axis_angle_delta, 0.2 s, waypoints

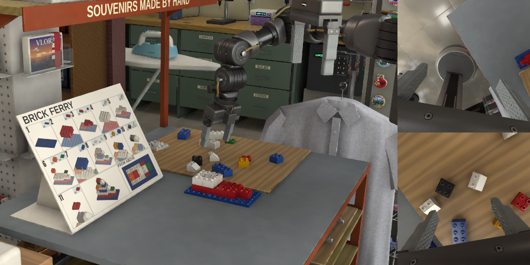R 413 -620 91, 10 -23 -97, -92 -40 0, 83. L 457 6 448, 0 0 -100, 0 -100 0, 110. Base. Camera 992 965 639, -30 -91 -30, -95 30 3

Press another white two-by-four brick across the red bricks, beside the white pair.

right position: -3.5 -9.5 -0.8; rotation: 0.00 0.01 -1.00 15.5
left position: 0.0 0.0 0.0
base: 0.0 0.0 0.0
